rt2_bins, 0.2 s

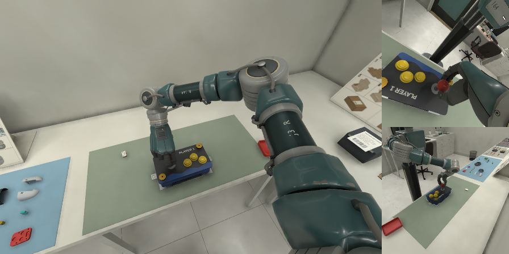R 472 -73 99, 0 1 -100, -100 10 0, 26, tips 16 26 124, 24 68 125, 7 68 125, -10 43 56, -22 42 51. Base. Head -20 46. Camera 131 -31 606, 65 -24 -72, -34 -94 0

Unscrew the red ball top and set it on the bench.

0 128 128 128 127 128 216 226 128 128 128 128 128 128 128 128 128 128 128 128 128 128 128 128 128 128 128 128
